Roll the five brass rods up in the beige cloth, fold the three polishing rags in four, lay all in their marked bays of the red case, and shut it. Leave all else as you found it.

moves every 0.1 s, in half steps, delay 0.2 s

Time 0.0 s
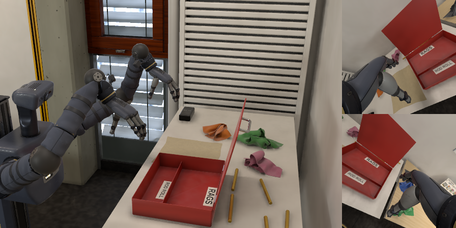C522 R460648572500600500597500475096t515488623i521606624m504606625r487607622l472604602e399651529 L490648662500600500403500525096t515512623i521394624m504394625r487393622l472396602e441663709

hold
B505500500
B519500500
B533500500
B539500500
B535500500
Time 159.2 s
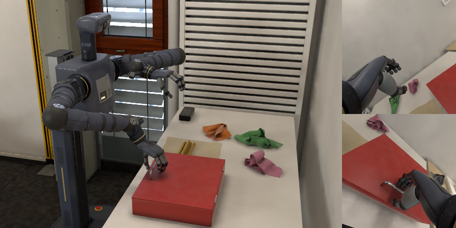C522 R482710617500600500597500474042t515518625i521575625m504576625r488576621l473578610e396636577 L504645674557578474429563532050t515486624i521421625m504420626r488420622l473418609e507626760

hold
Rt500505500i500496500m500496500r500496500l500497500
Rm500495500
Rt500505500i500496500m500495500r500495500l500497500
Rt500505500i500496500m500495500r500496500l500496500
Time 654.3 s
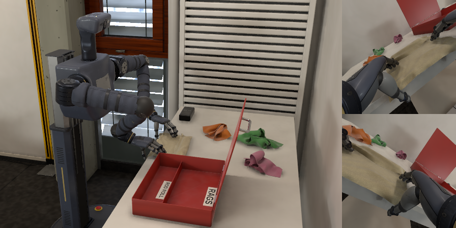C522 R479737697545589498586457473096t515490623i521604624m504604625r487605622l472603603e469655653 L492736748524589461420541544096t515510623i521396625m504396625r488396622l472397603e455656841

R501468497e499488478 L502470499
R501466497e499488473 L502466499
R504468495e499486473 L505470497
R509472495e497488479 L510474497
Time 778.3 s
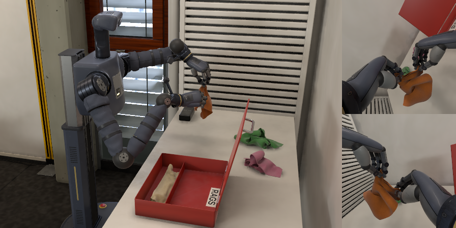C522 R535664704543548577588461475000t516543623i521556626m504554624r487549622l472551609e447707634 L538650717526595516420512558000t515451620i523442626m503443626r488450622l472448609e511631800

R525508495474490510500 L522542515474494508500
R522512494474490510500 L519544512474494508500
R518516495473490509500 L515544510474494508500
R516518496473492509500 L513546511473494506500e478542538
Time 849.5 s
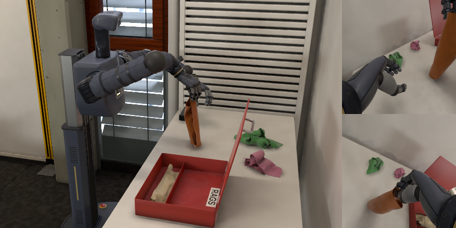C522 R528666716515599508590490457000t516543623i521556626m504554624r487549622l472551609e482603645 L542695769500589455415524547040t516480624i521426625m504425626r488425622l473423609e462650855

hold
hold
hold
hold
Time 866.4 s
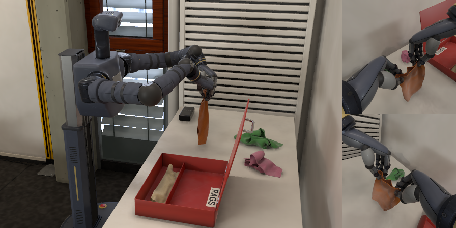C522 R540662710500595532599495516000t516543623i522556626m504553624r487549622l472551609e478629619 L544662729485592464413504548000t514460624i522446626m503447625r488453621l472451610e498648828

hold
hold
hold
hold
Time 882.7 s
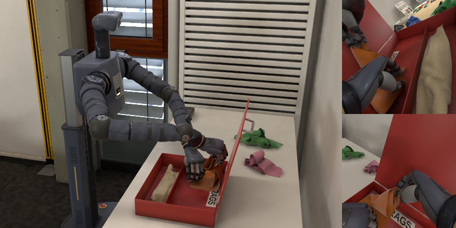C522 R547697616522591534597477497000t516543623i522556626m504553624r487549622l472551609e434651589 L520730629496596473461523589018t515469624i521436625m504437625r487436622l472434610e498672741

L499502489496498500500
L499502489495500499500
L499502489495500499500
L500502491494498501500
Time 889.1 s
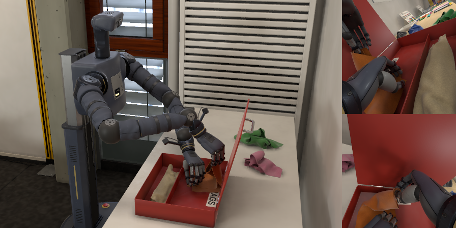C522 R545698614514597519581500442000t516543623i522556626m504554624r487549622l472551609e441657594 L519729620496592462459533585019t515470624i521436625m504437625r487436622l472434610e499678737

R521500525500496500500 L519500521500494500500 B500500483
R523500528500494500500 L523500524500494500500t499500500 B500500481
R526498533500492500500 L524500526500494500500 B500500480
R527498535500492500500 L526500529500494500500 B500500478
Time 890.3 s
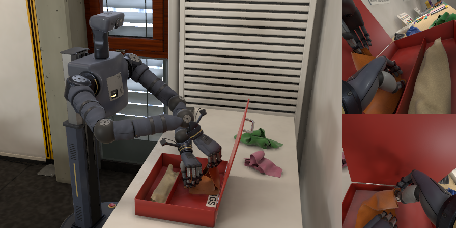C522 R542699610514597519580500440000t516543623i522556626m504554624r487549622l472551609e436658598 L516729617494592462461534586018t515470624i521436625m504437625r487436622l472434610e507683736

R532500539500492500500 L530500531502492499500 B500500483
R531500538500492500500 L527502531500492500500 B500500485
R528500532500494500500 L525500527500494500500t499500500 B500500487
R523500528500494500500 L521500525500496500500 B500500489
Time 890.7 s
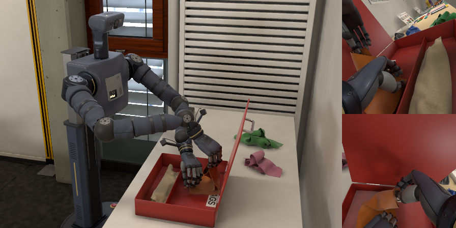C522 R543698611514597519580500440000t516543623i522556626m504554624r487549622l472551609e436658601 L516729618495592462461533586018t516469624i521436625m504437625r487436622l472434610e511684737

R519498526 L518500520500496500500 B500500491
R516498521500496500500 L516500516500496500500 B500500494
R513500515 L512500514500496500500
R511500515500498500500 L509500511500496500500
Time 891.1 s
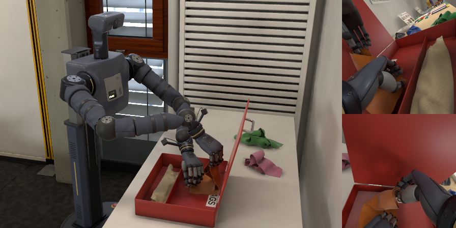C522 R544698612514597519581500441000t516543623i522556626m504554624r487549622l472551609e437658603 L517729619495592462461533586018t515469624i521436625m504437625r487436622l472434610e513685738

R509500511499498498500 L508500509
R504500507 L506500506
R502500503 L504500502t500501501
hold
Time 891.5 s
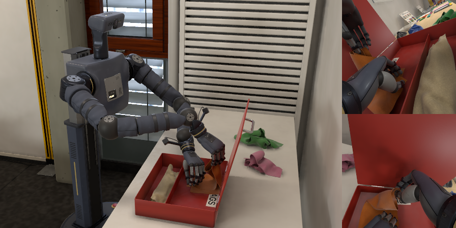C522 R546698615514597519582500442000t516543623i522556626m504554624r487549622l472551609e439658605 L519729621496592462459533585017t515469624i521436625m504437625r487436622l472434610e513686740

hold
hold
L500500500t499502500
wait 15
Lt500502500
hold
hold
hold
hold
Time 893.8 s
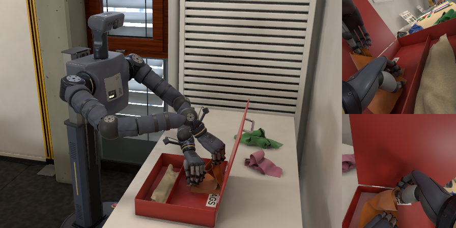C522 R546698615514597519582500442000t516543623i522556626m504554624r487549622l472551609e440658605 L520729621496592462459533585019t515470624i521436625m504437625r487436622l472434610e514686741

hold
hold
hold
hold
Lt499501500
hold
hold
hold
Lt500500501
hold
hold
hold
Lt500501500
hold
hold
hold
hold
Lt500501500
hold
hold
hold
hold
Lt500501500
hold
hold
hold
hold
Lt500501500
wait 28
Lt500500501
hold
hold
hold
hold
hold
Lt499501500
hold
Lt499502499
hold
hold
Lt500501500
hold
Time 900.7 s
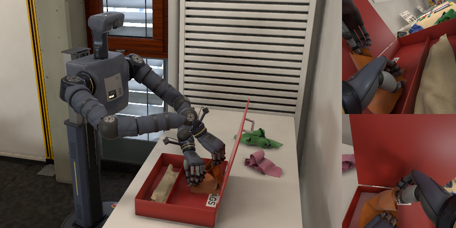C522 R546698615514597519582500442000t516543623i522556626m504554624r487549622l472551609e440658605 L520729621496592462459533585018t515470624i521436625m504437625r487436622l472434610e514686741

hold
hold
hold
Lt500501501
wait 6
Lt501501500
hold
hold
hold
hold
hold
Lt500501500
hold
L500498500t499501500
L500496500
L500494500t499500500
L500492500
L500492500t500499500
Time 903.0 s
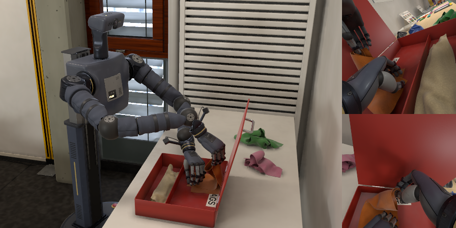C522 R546698615514597519582500442000t516543623i522556626m504554624r487549622l472551609e440658605 L520729621496592462459533585019t515470624i521436625m504437625r487436622l472434610e514686741

hold
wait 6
Lt500501500i500499500m500499500r500499500l500499500
L499500494506500499500t500510500i500491500m500491500r500491500l500491500
L499500487514500497500t500516500i500484500m500484500r501489500l500487500
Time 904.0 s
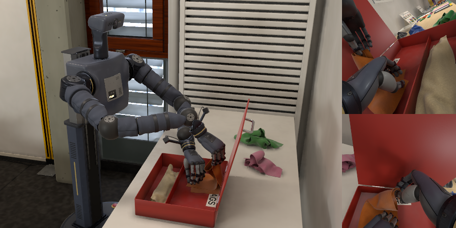C522 R546698615514597519582500442000t516543623i522556626m504554624r487549622l472551609e440658605 L520728621496592462459533585018t515469624i521436625m504437625r487436622l472434610e514685741

L500498479521502493500i500486500r501489500l500487500
L500500477527502491500r500491500l500491499
L500500477530502492500
L501500481530502492500
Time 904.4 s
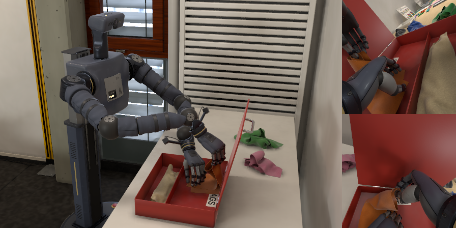C522 R546698615514597519582500442000t516543623i522556626m504554624r487549622l472551609e440658605 L520728619498596471460526588044t515482624i521423625m504423625r488426622l472422610e514681735

L499500487529502490500
L499502489527502491500
L499506494518502495500
L499506498508502498500
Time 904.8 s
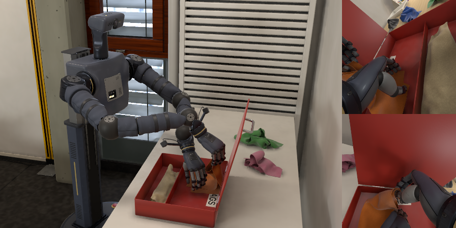C522 R546698615514597519582500442000t516543623i522556626m504554624r487549622l472551609e440658605 L520728616504600493463508592050t515485624i521421625m504421625r487420622l472418609e511673722

L501504502
hold
hold
hold
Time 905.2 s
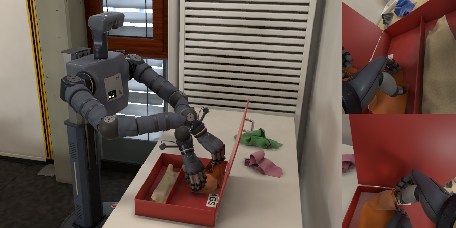C522 R546698615514597519582500442000t516543623i522556626m504554624r487549622l472551609e440658605 L520730615506600502464501593050t515485624i521421625m504421625r487420622l472418609e509671717

hold
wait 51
L497500502t500496500i500504500m500504500r500504500l500504500
L496500505t501489499i500505500m500503500
Lt500497500i500503500m500503500
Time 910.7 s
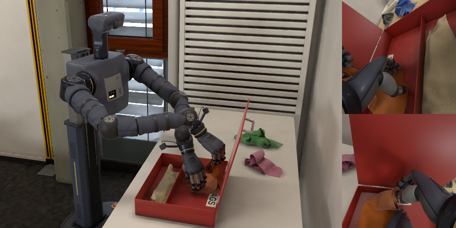C522 R546698615514597519582500442000t516543623i522556626m504554624r487549622l472551609e440658605 L520730615507600501464501593050t515485624i521421625m504421625r487420622l472418609e509671717

L498500504t501488498i500506499m500504499
Lt500503501i500501500m500501500
Li500499500
hold
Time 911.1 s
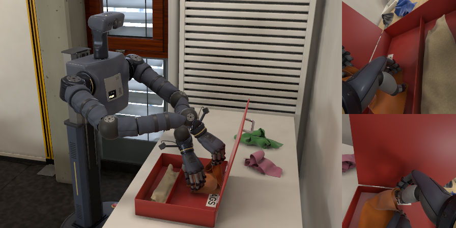C522 R546698615514597519582500442000t516543623i522556626m504554624r487549622l472551609e440658605 L519730616507600501464501593038t515478624i521425625m504425625r487424622l472422609e509671718

Lt500503500i500499500
hold
hold
hold
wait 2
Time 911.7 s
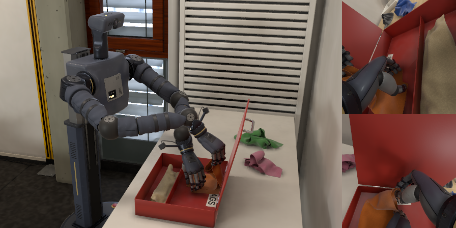C522 R546698615514597519582500442000t516543623i522556626m504554624r487549622l472551609e440658605 L519730616507600501464501593042t515482624i521425625m504425625r487424622l472422609e510671718

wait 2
L498502501
L498504501
L501506502
L501506502
hold
L500502500
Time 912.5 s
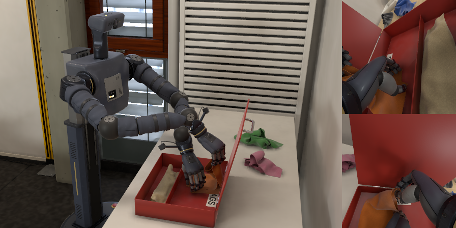C522 R546698615514597519582500442000t516543623i522556626m504554624r487549622l472551609e440658605 L519731616506600501464501593042t515482624i521425625m504425625r487424622l472422609e509672718

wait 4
L501502497t500498500i500502500m500503500r500503500l500504500
L502502496t500495500i500504500m500505500r500505500l500506500
L501502495i500504500
L501502495t500492499m500502500r500505500l500505500
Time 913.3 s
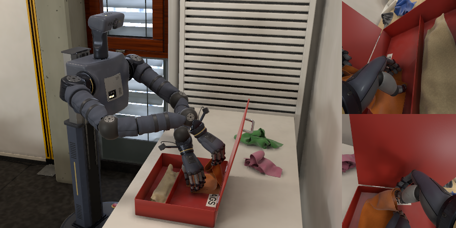C522 R546698615514597519582500442000t516543623i522556626m504554624r487549622l472551609e440658605 L519731616507600501464501593041t515482624i521426625m504425625r487425622l472422609e509672718

Lt502477494i500512498m500506498r500505500l500505500
Lt504464486i499519494m500510496r500505500
Lt503473490i499516496m500509497r500504500l500504500
Lt501492498i500506499m500505500r500505500l500505500
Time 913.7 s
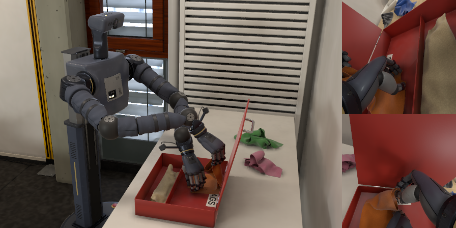C522 R546698615514597519582500442000t516543623i522556626m504554624r487549622l472551609e440658605 L520731615507600501464501593026t515471623i521431625m504430625r487431622l472429609e508672717

Lt499505504i500502501m500500502r500505500l500505500
Lt499509505m500500502r500505500l500505500
Lt499509504i500499501m500501501r500505500l500505500
Lt499507503i500499501r500504500
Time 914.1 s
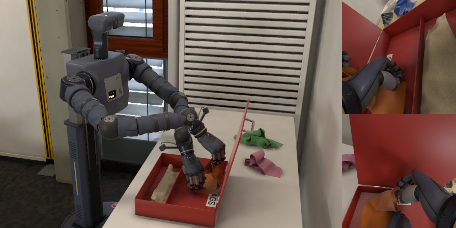C522 R546698615514597519582500442000t516543623i522556626m504554624r487549622l472551609e440658605 L520731615507600501464501593000t517452618i521442623m504439623r487437622l472435609e508672717

Lt499506502i501498501l501503500
L501500497t500505502i501497501m500499501r500500499l500500501
L501500495t500507502i500496501m500497501r500496500l500496500
L503500494t500507502i500495501m500496501r500493500l500493500
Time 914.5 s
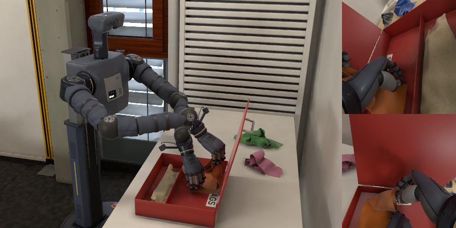C522 R546698615514597519582500442000t516543623i522556626m504554624r487549622l472551609e440658605 L520731615507600501464501593006t515462622i520442624m504440624r487442622l472440609e508672717

L504500495i500495501m500497500
hold
L500502500t500502500i500497501
L500502500t500502500
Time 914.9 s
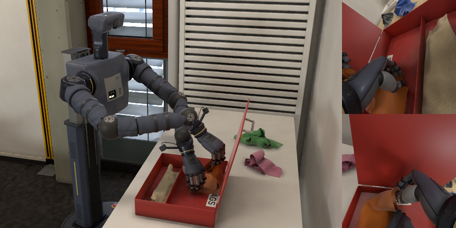C522 R546698615514597519582500442000t516543623i522556626m504554624r487549622l472551609e440658605 L520731614506600501464501593017t515469624i521437625m504436625r487436622l472434609e508671716

hold
Li500498500
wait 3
L501502497t500498500m500501500r500502500l500501500
L501502495t500495500i500504500m500505500r500505500l500505500
L503502494t500494500
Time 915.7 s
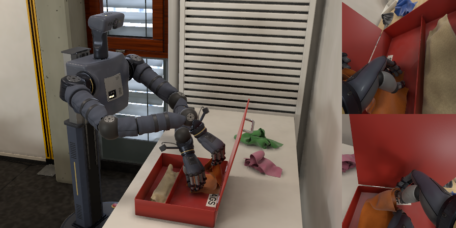C522 R546698615514597519582500442000t516543623i522556626m504554624r487549622l472551609e440658605 L520731613507600501464501593021t515471625i521435625m504436625r487435622l472433609e507671716

L503502494i500504500m500504500
Lt501492498i500503499m500502499r500504500l500504500
Lt502478492i500510497m500506498r500505500l500505500
Lt504469485i499516494m500509496
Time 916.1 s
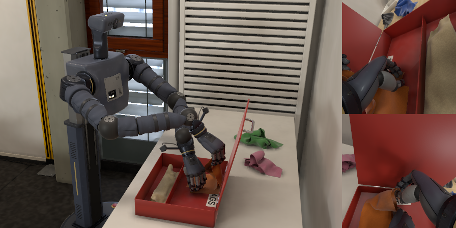C522 R546698615514597519582500442000t516543623i522556626m504554624r487549622l472551609e440658605 L521731612506600501464501593011t515466625i521440625m504441625r487440622l472438609e506671714

Lt502479490i499511496m500506498
Lt502485493i500508497
Lt501490496i500506498m500502499r500501500l500501500
Lt501494498i500505499m500502500
Lt500497499i500503499m500501500r500502500l500501500
Lt500499500i500502500l500501500
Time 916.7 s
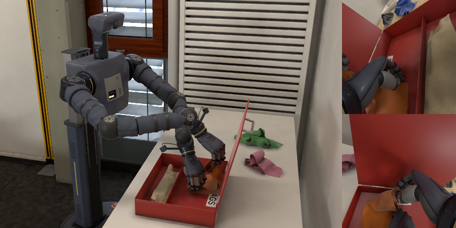C522 R546698615514597519582500442000t516543623i522556626m504554624r487549622l472551609e440658605 L521731612507600501464501593000t516457622i521443624m504444624r487445622l472443609e506671714

Lt500500501i500501500m500501500
Lt500501500
Lt500502500i500500501l500501500
Lt500501500r500501500
Lt500501501
Lt500501501m500499500
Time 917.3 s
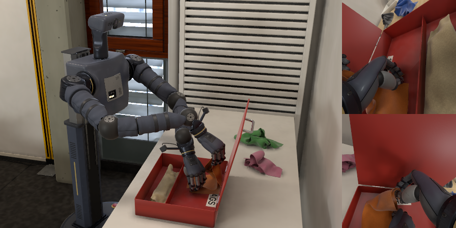C522 R546698615514597519582500442000t516543623i522556626m504554624r487549622l472551609e440658605 L521731612507600501464501593001t516460623i521443625m504444625r487447622l472445609e506671714

hold
Lm501500500l500501500
hold
hold
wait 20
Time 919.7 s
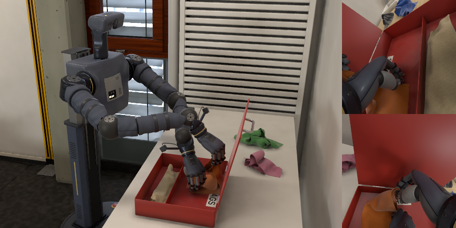C522 R546698615514597519582500442000t516543623i522556626m504554624r487549622l472551609e440658605 L521731612507600501464501593002t515461624i521443625m505444625r487448622l472446609e506671714

hold
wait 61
L500504500
L499504503
hold
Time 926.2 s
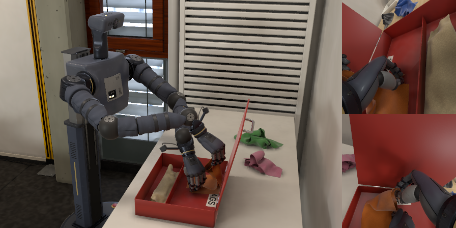C522 R546698615514597519582500442000t516543623i521556626m504554624r487549622l472551609e440658605 L521731612507600501464501593002t515461624i521443625m505444625r487448622l472446609e506671714

L499504505e506496503
L498504508
L499504510
L498504513
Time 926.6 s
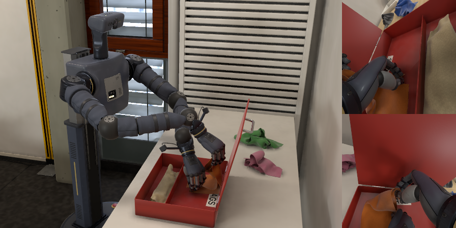C522 R546698615514597519582500442000t516543623i521556626m504554624r487549622l472551609e440658605 L521731613507600501464502593003t515461624i521443625m505444625r487448622l472446609e507671715

L497504515
L496504516
L496504516
L497504518
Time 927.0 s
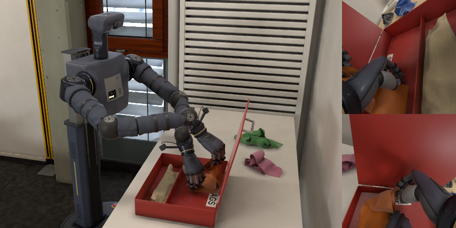C522 R546698615514597519582500442000t516543623i521556626m504554624r487549622l472551609e440658605 L520731616507600501464502593003t515461624i521443625m505444625r487448622l472446609e509671717

L496504516
L496504514
L498504508
hold
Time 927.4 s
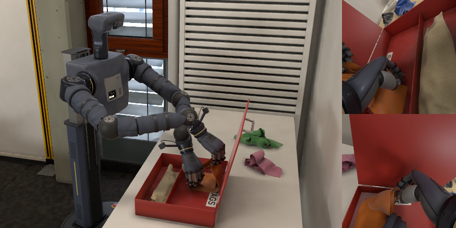C522 R546698615514597519582500442000t516543623i521556626m504554624r487549622l472551609e440658605 L519731619507600501464502593003t515461624i521443625m505444625r487448622l472446609e511672721

hold
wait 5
L500498500
L500492500
L500488500
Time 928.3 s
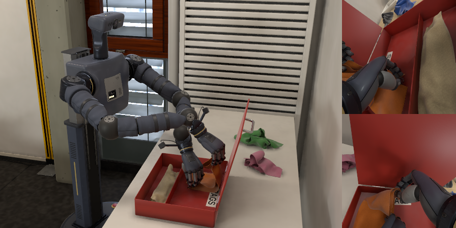C522 R546698615514597519582500442000t516543623i521556626m504554624r487549622l472551609e440658605 L519731620507600501464501593003t515461624i521443625m505444625r487448622l472446609e512672722

L500486500
L500490500
hold
hold
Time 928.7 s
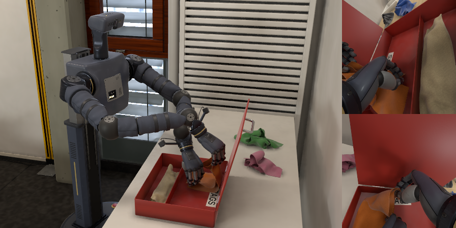C522 R546698615514597519582500442000t516543623i521556626m504554624r487549622l472551609e440658605 L519728620507600501464501593003t515461624i521443625m505444625r487448622l472446609e512671722

hold
L497492506495496499500t500502501i500498500m499498501r500498500l500498501
L494484513488492500500t500510501i500491500m499490501r500490501l499490501
L489476518481490499500t500518501i500483500m500482501r500479501l499480501
L489472520478488499500t500519500i500483500m500483500r500482500l500479500
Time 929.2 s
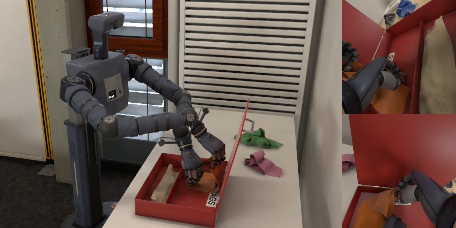C522 R546698615514597519582500442000t516543623i521556626m504554624r487549622l472551609e440658605 L519727620507600499462504592005t515462624i521442625m504443625r487447622l472445610e513671723

L493474520477484497500m500488500r501490499
L498476517477482497500t500507499r500492499l501492499
L497480515478482494500e502520529
L499480514480480493500
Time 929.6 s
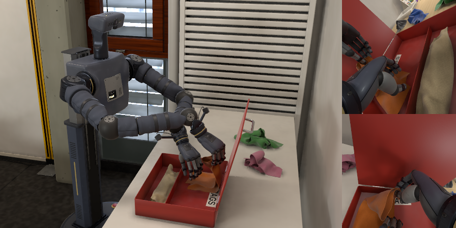C522 R546698615514597519582500442000t516543623i521556626m504554624r487549622l472551609e440658605 L517721624510598483453520586042t515481625i521424625m504424626r488428622l472423610e516675732

L499482514482480492500
L501482513482480492500
L501484513482480492500
L501484513482480492500
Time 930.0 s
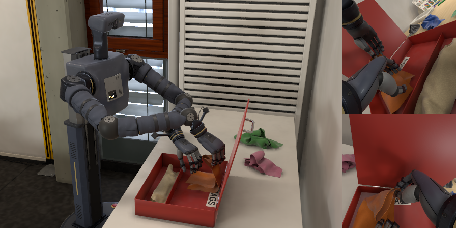C522 R546698615514597519582500442000t516543623i521556626m504554624r487549622l472551609e440658605 L517717627518594470442535574045t515483624i521424625m504423626r487423622l472421610e516680737

L498484513479480491500
L498486513479480491500
L500488512482480492500
L499488510482480492500
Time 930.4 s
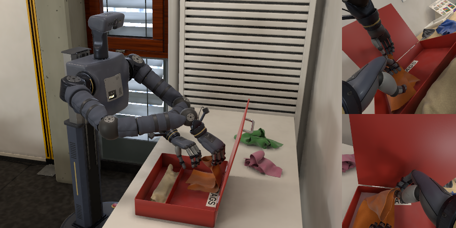C522 R546698615514597519582500442000t516543623i521556626m504554624r487549622l472551609e440658605 L518713629529587460434549558045t515483624i521424625m504423626r487423622l472421609e513686740

L498492508482480492500e482518497
L498494508482480492500
L500494507479480491500
L500496507480480493500
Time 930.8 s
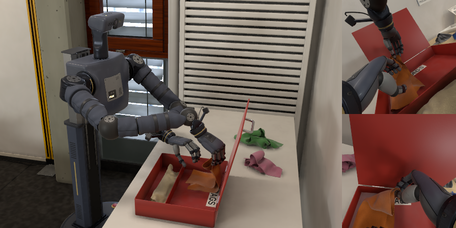C522 R546698615514597519582500442000t516543623i521556626m504554624r487549622l472551609e440658605 L518710631541578453430560539045t515483624i521424625m504423626r487423622l472421609e509691740

L499498505485484495500
L499500503490490494500
L499502503495494496500
hold
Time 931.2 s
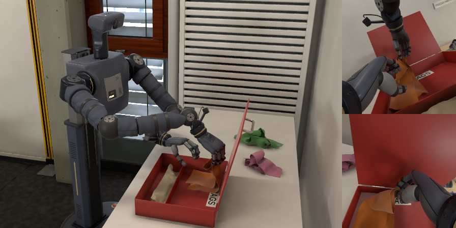C522 R546698615514597519582500442000t516543623i521556626m504554624r487549622l472551609e440658605 L518709632551570449429567521045t515483624i521424625m504423626r487423622l472421609e504696739

hold
hold
hold
hold
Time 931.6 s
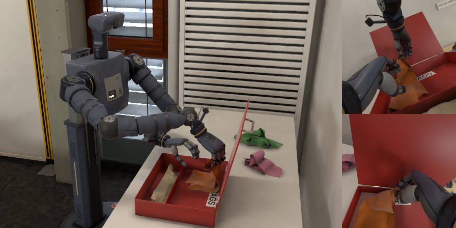C522 R546698615514597519582500442000t516543623i521556626m504554624r487549622l472551609e440658605 L518709633552568449430568519045t515483624i521424625m504423626r487423622l472421609e503697738

hold
hold
hold
hold
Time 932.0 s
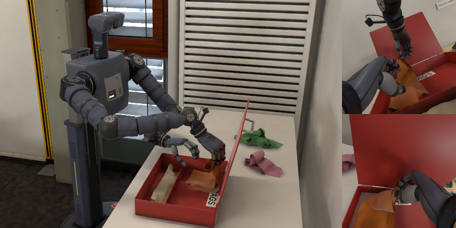C522 R546698615514597519582500442000t516543623i521556626m504554624r487549622l472551609e440658605 L518709632552568449430568519045t515483624i521424625m504423626r487423622l472421609e503697738

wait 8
Le516482496
Le536456486
Le544440480
Le540436477
